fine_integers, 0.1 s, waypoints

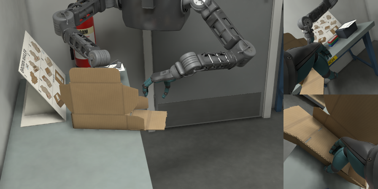R 623 -45 844, -24 -7 -97, 93 27 -25, 52, tips 15 11 124, 21 76 124, 4 79 124, -13 82 122. L 496 140 870, 4 -27 -96, -19 94 -28, 62, tips 15 -8 124, 21 -85 125, 4 -85 125, -13 -86 122. Base. Camera 2157 675 1897, -81 -29 -51, -31 95 -5
62319,-4502,84368,-17869,-23811,3017,5165,1527,1094,12422,2073,7643,12441,397,7874,12442,-1252,8169,12204,49551,14036,87004,-2973,30795,-4353,6204,1499,-809,12441,2065,-8513,12505,398,-8513,12498,-1255,-8605,12166,0,0,0

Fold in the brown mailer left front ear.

61991,-4802,83173,-17850,-23769,3202,5631,1434,1316,12421,2129,8633,12618,407,8422,12619,-1249,8184,12205,49664,14080,86420,-2714,30692,-4867,6210,1504,-819,12443,2063,-8530,12505,396,-8537,12486,-1254,-8620,12167,-9,13,4
